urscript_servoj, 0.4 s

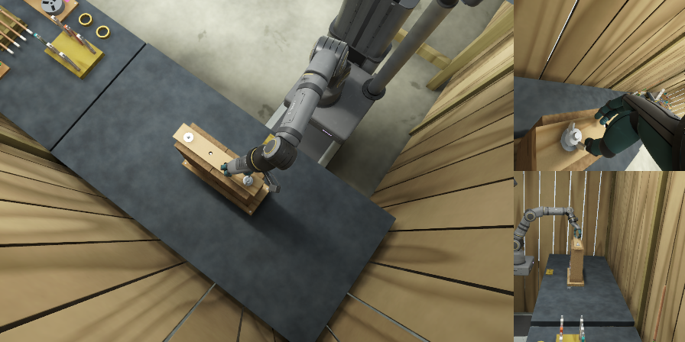R joints 6 17 18 72 -39 77 69, 545 -20 333, 0 0 -100, 59 -81 0, 35, tips 11 19 104, 18 67 106, 3 66 106. Torso joints 495. Base. Camera 662 126 1296, -16 -11 -98, -60 80 0
servoj([0.1052, 0.3015, 0.3212, 1.2488, -0.6885, 1.3444, 1.1980])
rq_move(144)
set_thumb([0.011, 0.019, 0.104])
set_index([0.018, 0.067, 0.106])
set_middle([0.003, 0.066, 0.106])
set_torso([0.495])
set_base([0.000, 0.000, 0.0000])

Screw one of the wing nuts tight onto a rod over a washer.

servoj([0.1099, 0.3159, 0.3765, 1.2364, -0.7176, 1.3736, 1.2318])
rq_move(120)
set_thumb([0.010, 0.011, 0.105])
set_middle([0.003, 0.067, 0.105])
set_base([0.000, 0.000, 0.0002])
